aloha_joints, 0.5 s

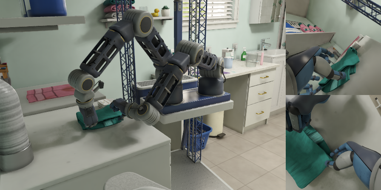R joints 55 39 -16 95 -4 57 -76, 322 -583 44, -79 -7 -61, 59 19 -78, 10, tips 13 23 104, 13 55 106, 6 36 62, -8 34 55. L joints -53 64 14 72 -106 -81 46, 285 -460 48, -68 -31 -67, 61 28 -74, 41, tips 13 -3 104, 12 -76 105, 5 -37 62, -8 -34 55. Torso joints 482. Camera 1203 -679 427, -89 34 -31, 38 93 -5
[-0.934, 1.124, 0.252, 1.264, -1.858, -1.414, 0.795, 0.50, 0.013, -0.003, 0.104, 0.012, -0.076, 0.105, 0.005, -0.037, 0.062, -0.008, -0.034, 0.055, 0.959, 0.683, -0.274, 1.654, -0.074, 0.987, -1.332, 0.12, 0.013, 0.023, 0.104, 0.013, 0.055, 0.106, 0.006, 0.036, 0.062, -0.008, 0.034, 0.055, 0.482]

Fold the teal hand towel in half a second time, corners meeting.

[-0.942, 1.142, 0.252, 1.255, -1.855, -1.405, 0.785, 0.50, 0.012, -0.003, 0.104, 0.013, -0.075, 0.105, 0.005, -0.037, 0.062, -0.009, -0.034, 0.055, 0.993, 0.673, -0.281, 1.676, -0.085, 0.964, -1.367, 0.13, 0.013, 0.023, 0.105, 0.012, 0.055, 0.106, 0.005, 0.036, 0.062, -0.009, 0.034, 0.056, 0.482]
